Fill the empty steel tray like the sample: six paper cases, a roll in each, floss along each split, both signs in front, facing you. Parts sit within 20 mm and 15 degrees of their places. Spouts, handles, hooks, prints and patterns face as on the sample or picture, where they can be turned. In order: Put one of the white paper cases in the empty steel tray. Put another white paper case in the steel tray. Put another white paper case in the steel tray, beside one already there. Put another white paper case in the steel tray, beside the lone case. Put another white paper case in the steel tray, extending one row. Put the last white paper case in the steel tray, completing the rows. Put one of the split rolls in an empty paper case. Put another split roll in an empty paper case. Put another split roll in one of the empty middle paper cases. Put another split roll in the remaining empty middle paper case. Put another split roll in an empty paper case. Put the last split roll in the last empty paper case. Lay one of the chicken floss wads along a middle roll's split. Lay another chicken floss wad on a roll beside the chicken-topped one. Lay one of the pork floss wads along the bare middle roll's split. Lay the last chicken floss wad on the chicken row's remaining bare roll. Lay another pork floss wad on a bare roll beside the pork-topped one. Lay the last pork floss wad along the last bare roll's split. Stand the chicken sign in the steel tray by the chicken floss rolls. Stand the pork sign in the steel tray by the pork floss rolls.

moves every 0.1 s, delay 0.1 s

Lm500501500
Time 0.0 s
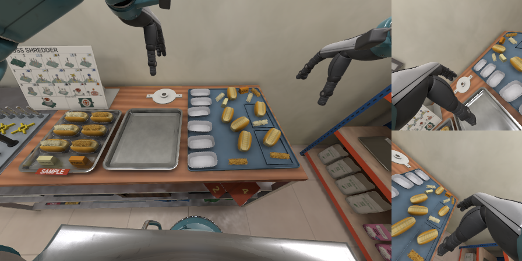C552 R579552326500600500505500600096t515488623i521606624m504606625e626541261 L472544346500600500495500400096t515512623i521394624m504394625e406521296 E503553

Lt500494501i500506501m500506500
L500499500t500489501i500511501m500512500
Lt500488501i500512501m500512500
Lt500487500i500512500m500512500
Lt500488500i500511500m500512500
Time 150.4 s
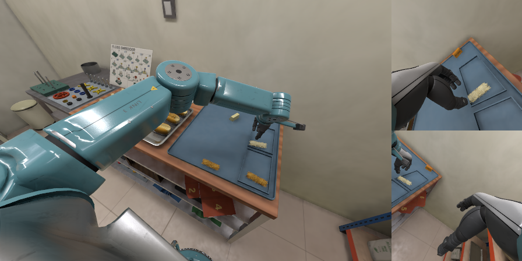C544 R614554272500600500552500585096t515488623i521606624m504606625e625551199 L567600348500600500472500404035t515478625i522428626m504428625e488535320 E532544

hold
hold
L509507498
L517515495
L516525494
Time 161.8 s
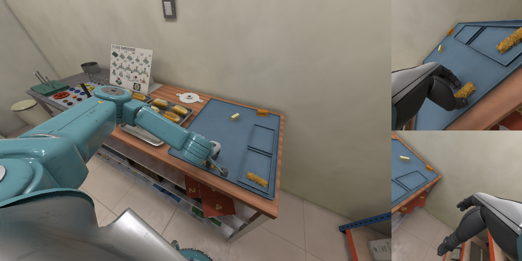C544 R614554272500600500552500585096t515488623i521606624m504606625e625551199 L516616321500600500453500412035t515478624i521428626m504428625e438553330 E532544

Lt500495500i500506500m500505500
Lt500495500i500507500m500505500
Lt500496500i500507499m500505500
Lt500496500i500507499m500505500
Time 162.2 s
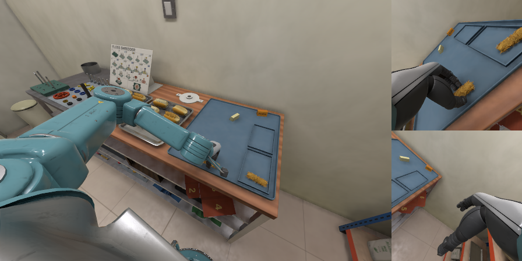C544 R614554272500600500552500585096t515488623i521606624m504606625e625551199 L516616321500600500453500412025t515474624i521435626m504433625e438553330 E532544

Lt500496500i500506500m500505500
Lt500501500i500499500m500505500
Lm500505500
Lt500495499i500503499m500500499
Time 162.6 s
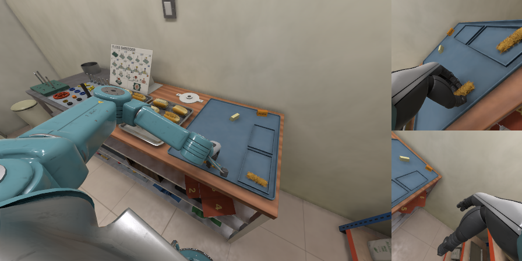C544 R614554272500600500552500585096t515488623i521606624m504606625e625551199 L516616322500600500453500412021t515474625i521438625m504439626e438553330 E532544

Lt500493498i500505499
Lt500493499
Lt500496499
Lm500502500
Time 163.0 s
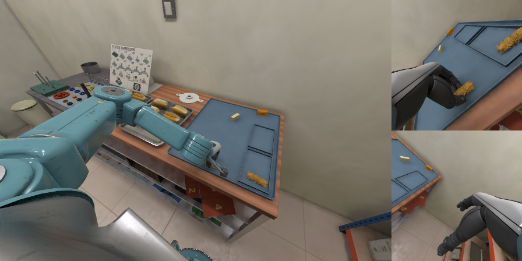C544 R614554272500600500552500585096t515488623i521606624m504606625e625551199 L516616322500600500453500412018t515471624i521439625m504437625e438553330 E532544

hold
hold
L500486500
L499471502
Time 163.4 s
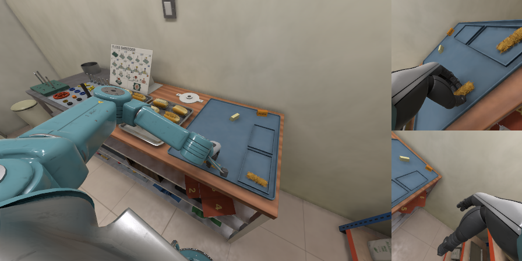C544 R614554272500600500552500585096t515488623i521606624m504606625e625551199 L516616321500600499453499412018t515472624i521440625m504438625e438553330 E532544

L496460509
L492457518500501500500e483473499
L487461529e473474496
L483469537500501500500e467480493
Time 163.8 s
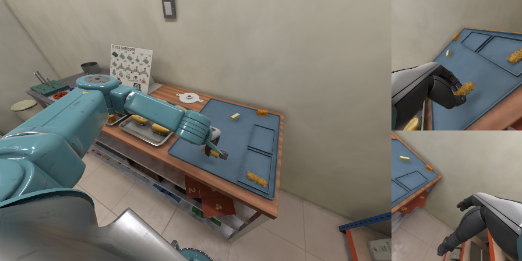C544 R614554272500600500552500585096t515488623i521606624m504606625e625551199 L513599327500600500452500412018t515472624i521440625m504438625e434545330 E532544

L480479543500501500500
L478487546500501500500
L477494548500501500500
L477499549501501500500
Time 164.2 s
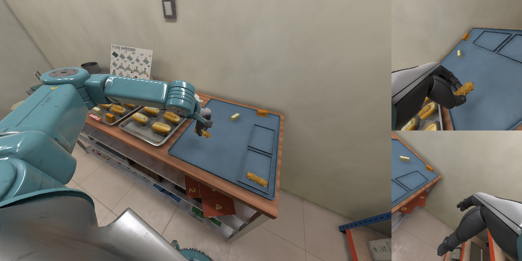C544 R614554272500600500552500585096t515488623i521606624m504606625e625552198 L504591348500600499450499413018t515471624i521440625m504438625e417540326 E532544

L478501548501502500500
L478500548
L477500548500501500500e492497496
L477500548500501500500
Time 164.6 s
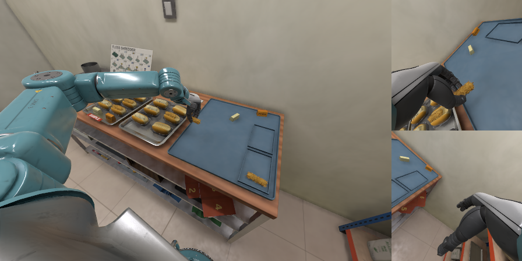C544 R614554272500600500552500585096t515488623i521606624m504606625e625551198 L494591368500600499449499414018t515471624i521440625m504438625e412540323 E532544

L477500549501502500500
L477501548
L478501548501501500500
L478501548501501500500
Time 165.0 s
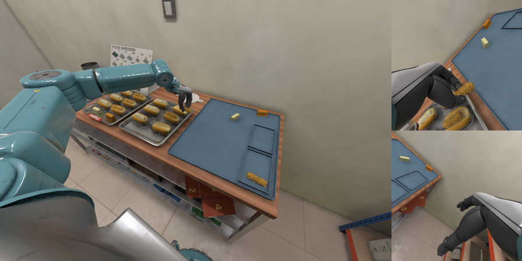C544 R614554272500600500552500585096t515488623i521606624m504606625e625551199 L486591386500600500447500415018t515471624i521440625m504438625e412540323 E532544

L478506547501501500500
L479511544501501500500
L482514538501501500500
L486515529t502496500
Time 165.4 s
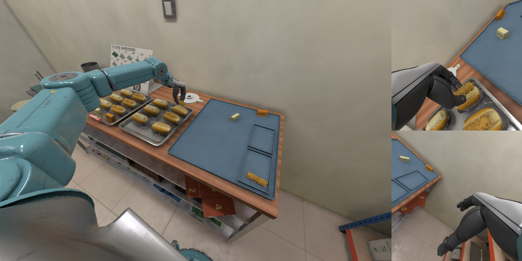C544 R614554272500600500552500585096t515488623i521606624m504606625e625551198 L477594405501600500445500416018t515471624i521440625m504438625e419542326 E532544

L492510516
hold
hold
L500500500
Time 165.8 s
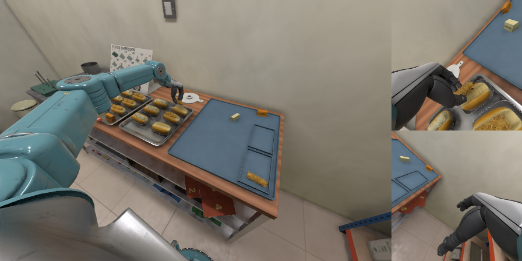C544 R614554272500600500552500585096t515488623i521606624m504606625e625551199 L474598411501600500445501416018t516472625i521440625m504438625e425545328 E532544

hold
L501505501500502500500
L501514502500506500500
L501521502500506500500t500496499
L501521501e506507501
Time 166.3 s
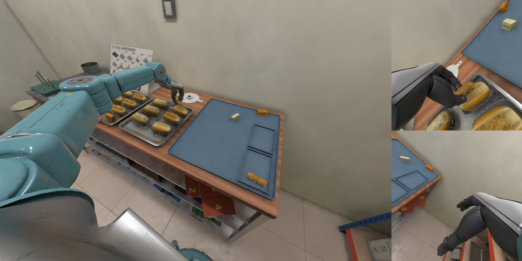C544 R614554272500600500552500585096t515488623i521606624m504606625e625551199 L474602411500600501441501419018t516471625i521440625m504438625e427547329 E532544

L501515500500501500500t500498500i500501500
L500507500t501500500i500500501m500501500
Lt500501500i500499500m500499500
Lt500502500i500499500m500498500
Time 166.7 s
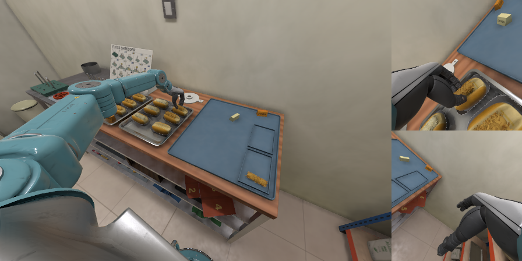C544 R614554272500600500552500585096t515488623i521606624m504606625e625551199 L474607411500600500440501420019t516472625i521439626m504438625e428549329 E532544

Lt500502500i500498499m500497500
Lt500503500i500497500m500496500
Li500495500m500496500
Lt500501500m500497500
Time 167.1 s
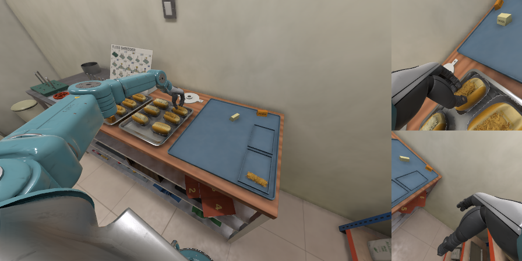C544 R614554272500600500552500585096t515488623i521606624m504606625e625551199 L474607411501600500440501420025t516475625i521436625m504435625e428549329 E532544

Lt500499500m500498500
hold
Li500499500
hold
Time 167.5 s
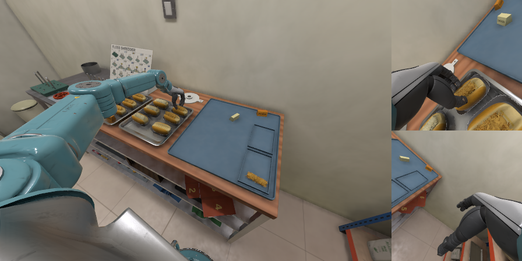C544 R614554272500600500552500585096t515488623i521606624m504606625e625551199 L474607411501600500440501420027t516475625i521433626m504432625e428549329 E532544

hold
hold
L500486500t499503500i500497500m500497500
L503473497t499504500i500496500m500496500
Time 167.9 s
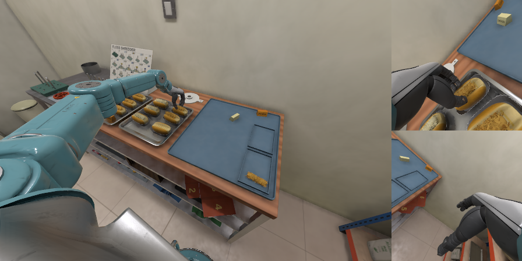C544 R614554272500600500552500585096t515488623i521606624m504606625e625551199 L474607411501600500440501420028t516475625i521432626m504432625e428549329 E532544

L512471484
L522479469
L528489461
L531497458499499500500e488491496
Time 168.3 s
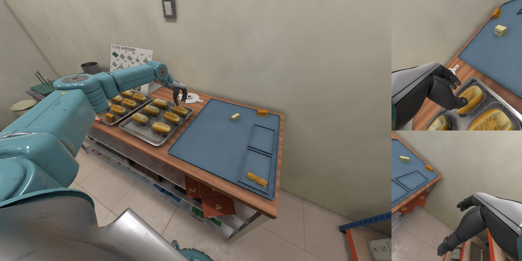C544 R614554272500600500552500585096t515488623i521606624m504606625e625551199 L479597405500600501440501420035t515478625i521428626m504428625e422544327 E532544

L533500457
L533500456
L532501456
L532500457
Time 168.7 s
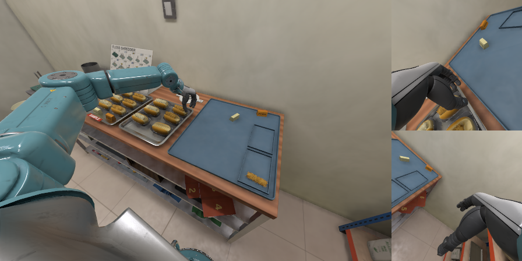C544 R614555272500600500552500585096t515488623i521606624m504606625e625552199 L493596387500600500441500420035t515478625i521428626m504428625e418541326 E532544

L533500457500499500500
L533500457e513497505
L532500456
L532500457499500500500
